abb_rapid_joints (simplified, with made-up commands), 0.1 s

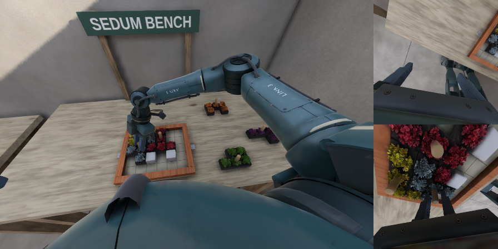R joints 90 11 -107 82 -70 60 -54, 436 60 919, -17 32 -93, -89 -46 0, 25. L joints 140 87 -120 127 104 -104 41, 310 361 1095, 0 0 -100, 0 -100 0, 110. Torso joints 430. Base. Head -20 48. Camera 103 -27 1356, 63 -23 -74, -34 -94 0
T_ROB_R: MoveAbsJ [89.6,11.5,-106.7,82.5,-70.2,59.6,-54.1], v10, fine, tool0;
T_ROB_R: g_MoveTo 25.2;
T_ROB_L: MoveAbsJ [140.1,87.0,-120.2,127.2,104.2,-104.2,41.3], v10, fine, tool0;
T_ROB_L: g_MoveTo 110.0;
Set_torso [430.1];
Set_base [0.0,0.0,0.0];
Set_head [-20.0,47.9];

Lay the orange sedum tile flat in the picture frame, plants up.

T_ROB_R: MoveAbsJ [92.2,12.8,-105.2,84.0,-68.9,62.0,-53.9], v150, fine, tool0;
